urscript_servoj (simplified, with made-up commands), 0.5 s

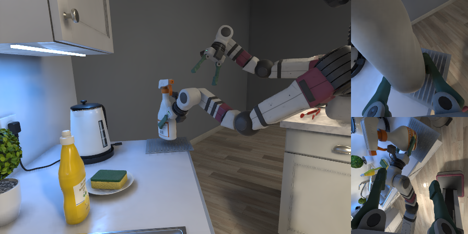R joints 84 11 52 -134 107 -113, 571 27 310, 21 49 -85, -49 -70 -52, 100. L joints 51 2 67 9 -66 -1, 705 134 106, 73 -21 -65, -28 -96 0, 56. Torso joints 801. Camera 76 898 365, 59 -78 -23, -80 -60 -4
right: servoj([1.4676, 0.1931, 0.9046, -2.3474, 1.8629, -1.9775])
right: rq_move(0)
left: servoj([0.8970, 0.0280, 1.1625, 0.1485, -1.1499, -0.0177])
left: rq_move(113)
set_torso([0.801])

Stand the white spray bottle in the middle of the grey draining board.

right: servoj([1.4621, 0.1948, 0.9196, -2.3439, 1.8692, -1.9718])
left: servoj([0.8881, 0.0094, 1.1565, 0.1415, -1.1243, -0.0306])
left: rq_move(132)
